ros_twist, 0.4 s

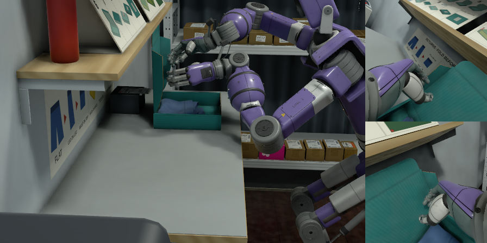R 641 -93 195, 65 48 -59, 59 -81 -2, 29, tips 15 24 124, 21 65 125, 4 70 125, -12 70 122. L 627 92 193, 87 -43 -24, -43 -90 2, 28, tips 15 -24 124, 21 -65 124, 4 -69 125, -12 -70 122. Base. Camera 468 1906 655, 7 -94 -33, -100 -7 1

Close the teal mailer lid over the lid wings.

right_twist: {linear: {x: -0.001, y: 0.000, z: -0.001}, angular: {x: 0.00, y: 0.00, z: 0.00}}
right_gripper: {position: 0.031}
right_thumb: {thumb_x: 0.000, thumb_y: 0.000, thumb_z: 0.000}
right_index: {index_x: 0.000, index_y: 0.003, index_z: 0.000}
right_middle: {middle_x: 0.000, middle_y: 0.000, middle_z: 0.000}
right_ring: {ring_x: 0.000, ring_y: 0.000, ring_z: 0.000}
left_twist: {linear: {x: 0.000, y: 0.001, z: 0.000}, angular: {x: 0.00, y: 0.00, z: -0.01}}
left_gripper: {position: 0.030}
left_thumb: {thumb_x: 0.000, thumb_y: 0.000, thumb_z: 0.000}
left_index: {index_x: 0.000, index_y: -0.008, index_z: 0.002}
left_middle: {middle_x: 0.000, middle_y: 0.000, middle_z: 0.000}
left_ring: {ring_x: 0.000, ring_y: 0.000, ring_z: 0.000}
cmd_vel: {linear: {x: 0.000, y: 0.000}, angular: {z: 0.000}}
